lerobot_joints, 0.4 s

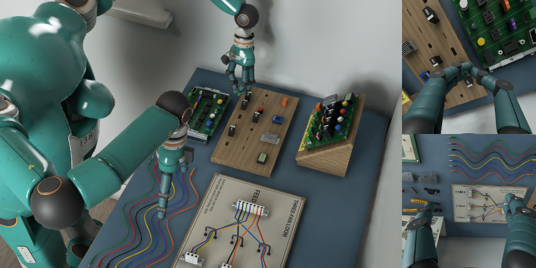R joints 93 66 -65 113 104 -95 -22, 401 -179 262, 0 0 -100, 0 100 0, 126, tips 0 -75 146, 12 74 147, -12 74 147. L joints 85 86 -102 88 117 -58 -29, 443 437 81, 2 -19 -98, -80 59 -13, 0, tips 0 10 145, 12 -2 144, -12 -12 148. Torso joints 486. Base. Camera 654 -1151 1357, -14 72 -68, 97 24 5
{"right_j1.pos": 93.4, "right_j2.pos": 66.1, "right_j3.pos": -65.4, "right_j4.pos": 112.9, "right_j5.pos": 103.6, "right_j6.pos": -95.3, "right_j7.pos": -21.6, "right_grip.pos": 100, "right_thumb_x.pos": 0.0, "right_thumb_y.pos": -74.9, "right_thumb_z.pos": 145.6, "right_index_x.pos": 11.5, "right_index_y.pos": 73.6, "right_index_z.pos": 146.7, "right_middle_x.pos": -11.5, "right_middle_y.pos": 73.6, "right_middle_z.pos": 146.7, "left_j1.pos": 85.1, "left_j2.pos": 85.9, "left_j3.pos": -102.2, "left_j4.pos": 87.8, "left_j5.pos": 116.7, "left_j6.pos": -58.2, "left_j7.pos": -28.8, "left_grip.pos": 0, "left_thumb_x.pos": 0.0, "left_thumb_y.pos": 10.4, "left_thumb_z.pos": 144.9, "left_index_x.pos": 11.5, "left_index_y.pos": -2.2, "left_index_z.pos": 144.0, "left_middle_x.pos": -11.5, "left_middle_y.pos": -11.7, "left_middle_z.pos": 147.6, "t1.pos": 486.3, "forward.pos": 0.0, "left.pos": 0.0, "turn_left.pos": 0.0}

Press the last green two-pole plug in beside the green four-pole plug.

{"right_j1.pos": 93.1, "right_j2.pos": 66.0, "right_j3.pos": -65.6, "right_j4.pos": 112.7, "right_j5.pos": 103.5, "right_j6.pos": -95.2, "right_j7.pos": -21.8, "right_grip.pos": 100, "right_thumb_x.pos": 0.0, "right_thumb_y.pos": -74.9, "right_thumb_z.pos": 145.6, "right_index_x.pos": 11.5, "right_index_y.pos": 73.6, "right_index_z.pos": 146.8, "right_middle_x.pos": -11.5, "right_middle_y.pos": 73.6, "right_middle_z.pos": 146.8, "left_j1.pos": 89.1, "left_j2.pos": 93.6, "left_j3.pos": -107.0, "left_j4.pos": 111.6, "left_j5.pos": 106.0, "left_j6.pos": -51.5, "left_j7.pos": -11.1, "left_grip.pos": 0, "left_thumb_x.pos": 0.0, "left_thumb_y.pos": 3.7, "left_thumb_z.pos": 142.4, "left_index_x.pos": 11.5, "left_index_y.pos": -1.9, "left_index_z.pos": 144.2, "left_middle_x.pos": -11.5, "left_middle_y.pos": -1.0, "left_middle_z.pos": 143.1, "t1.pos": 487.1, "forward.pos": -0.1, "left.pos": 0.0, "turn_left.pos": 0.0}
